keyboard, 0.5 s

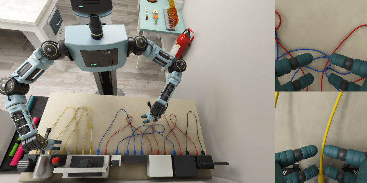R -435 959 59, 0 100 0, 100 0 0, 7, tips 19 -12 108, 19 11 108, -19 12 108, -19 -12 108. L 205 883 241, 0 100 0, 94 0 34, 22, tips 19 19 109, 19 -19 109, -19 -19 109, -19 19 109. Base. Camera 984, 11 88 46, 99 -13 0

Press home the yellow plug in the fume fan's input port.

R> a70 r22 w2 z11 thumb 0 0 1 L> r1 w1 x1
